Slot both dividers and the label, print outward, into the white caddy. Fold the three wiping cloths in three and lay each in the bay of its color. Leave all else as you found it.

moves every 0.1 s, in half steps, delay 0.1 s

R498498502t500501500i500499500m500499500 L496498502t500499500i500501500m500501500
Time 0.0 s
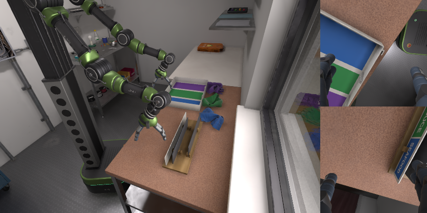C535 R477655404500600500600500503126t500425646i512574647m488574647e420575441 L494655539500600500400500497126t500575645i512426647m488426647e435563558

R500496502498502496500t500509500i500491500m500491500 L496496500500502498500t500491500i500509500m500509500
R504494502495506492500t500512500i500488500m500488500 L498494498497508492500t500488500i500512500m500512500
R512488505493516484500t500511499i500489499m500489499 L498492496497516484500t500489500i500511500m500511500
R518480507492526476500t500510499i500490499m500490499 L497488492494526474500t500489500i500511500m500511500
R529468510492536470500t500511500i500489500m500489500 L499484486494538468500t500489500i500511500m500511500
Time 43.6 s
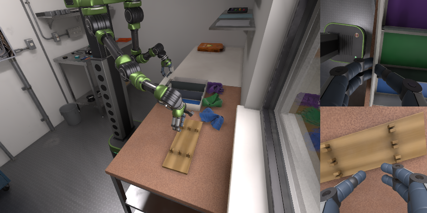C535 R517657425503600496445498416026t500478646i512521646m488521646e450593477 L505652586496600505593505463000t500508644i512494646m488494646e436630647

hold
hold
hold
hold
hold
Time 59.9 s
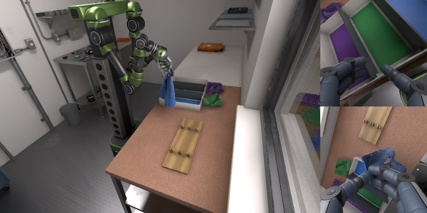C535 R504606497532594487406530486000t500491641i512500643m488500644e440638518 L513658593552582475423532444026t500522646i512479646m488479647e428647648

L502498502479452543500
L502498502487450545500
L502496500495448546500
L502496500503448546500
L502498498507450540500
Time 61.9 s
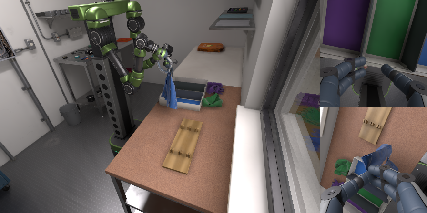C535 R504606497532594487406530486000t500491641i512500643m488500644e440638517 L514658594514598490476493403026t500522646i512479646m488479647e441649642

hold
hold
hold
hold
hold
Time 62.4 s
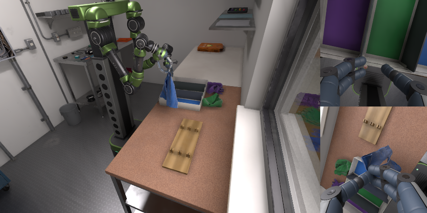C535 R504606497532594487406530486000t500491641i512500643m488500644e440638517 L514658594514598490476493403026t500522646i512479646m488479647e441649642

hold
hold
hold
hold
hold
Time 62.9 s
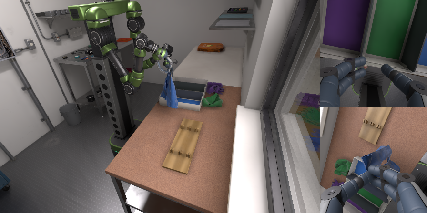C535 R504606497532594487406530486000t500491641i512500643m488500644e440638517 L514658594514598490476493403026t500522646i512479646m488479647e441649642

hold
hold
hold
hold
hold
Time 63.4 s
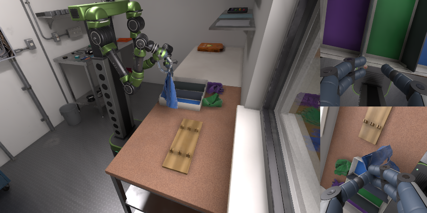C535 R504606497532594487406530486000t500491641i512500643m488500644e440638517 L514658594514598490476493403026t500522646i512479646m488479647e441649642

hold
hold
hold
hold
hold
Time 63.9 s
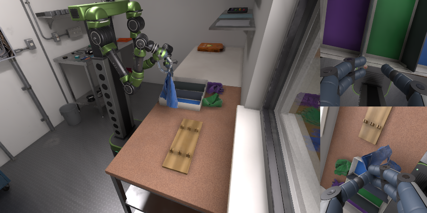C535 R504606497532594487406530486000t500491641i512500643m488500644e440638517 L514658594514598490476493403026t500522646i512479646m488479647e441649642

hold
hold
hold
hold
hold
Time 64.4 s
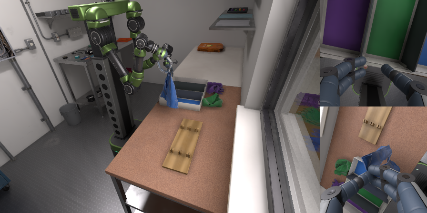C535 R504606497532594487406530486000t500491641i512500643m488500644e440638517 L514658594514598490476493403026t500522646i512479646m488479647e441649642

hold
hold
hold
R493494490498500498500
R488488477496500498500
R477478453492498497500
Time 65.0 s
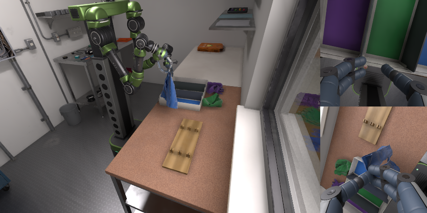C535 R504606497532594487406530486000t500491641i512500643m488500644e440638517 L514658594514598490476493403026t500522646i512479646m488479647e441649642

R468470432488498495500
R456466407486500495500
R451468391484502497500
R446476381484502499500
R444486377484502503500
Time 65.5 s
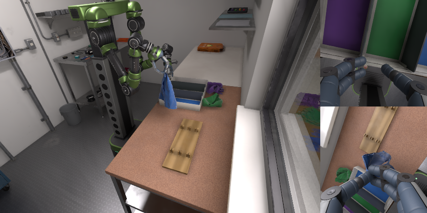C535 R498601483535592480407532484000t500491641i512499643m488500644e439636508 L514658594514598490476493403026t500522646i512479646m488479647e441649642

R444494375484504505500
R444496375484504505500
R446498375486504507500
R446498375488504507500
R446498375491504509500
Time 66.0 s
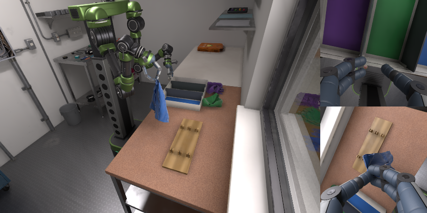C535 R485599453532589468405527482000t500491641i512499643m488500644e432633495 L514658594514598490476493403026t500522646i512479646m488479647e441649642

R444500375493504508500
R444498375495504510500
R444498375495504510500
R446498375497504510500
R446500375497504510500i500484491
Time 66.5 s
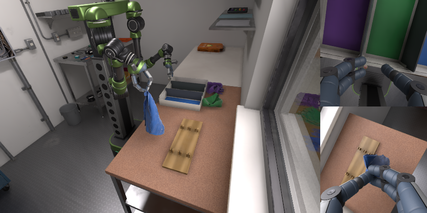C535 R474599425525590464403520484000t500491641i512499643m488500644e426627482 L514658593514598490476493403026t500522646i512479646m488479647e441649642

R446506377503504512500
R448514381507504514500
R453524393513504513500
R460530408517502513500
R472528434517502511500
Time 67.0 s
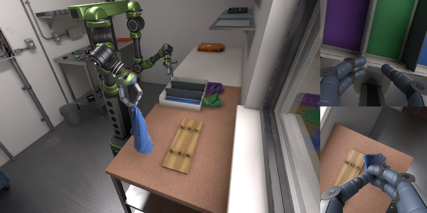C535 R462601398515593467402511487000t500491641i512499643m488500644e421616469 L514658593514598490476493403026t500522646i512479646m488479647e441649642

R481522457515502509500
R493520484508502505500
R503522508506500504500
R512536529506500504500
R517550545508498503500
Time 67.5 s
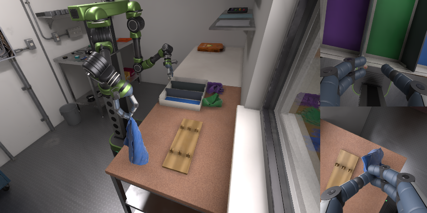C535 R458608389509597476401507489000t500491641i512499643m488500644e420610464 L514658593514598490476493403026t500522646i512479646m488479647e441649642

R524568559510498503500
R529580570512498503500
R533584578514500503500
R533584582514500505500
R533582584512500505500
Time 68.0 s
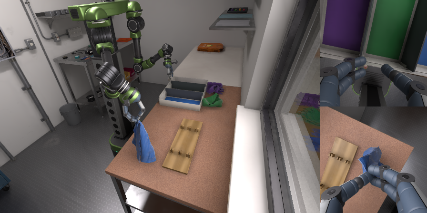C535 R464622401507599484401505488000t500491641i512499643m488500644e422620474 L514658593514598490476494403026t500522646i512479646m488479647e441649642

R535580584512500505500
R535580584512500505500
R536578586512500505500
R536580588512500505500
R536578588510500503500t500522487
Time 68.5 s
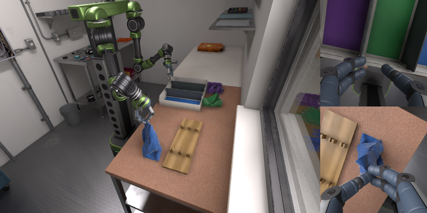C535 R472640419503600494401502488000t500491641i512499643m488500644e424631488 L514658593514598490476494403026t500522646i512479646m488479647e441649642

R538574590508500503500
R538570592506500502500
R538566596
R540562598502500500500
R540560600
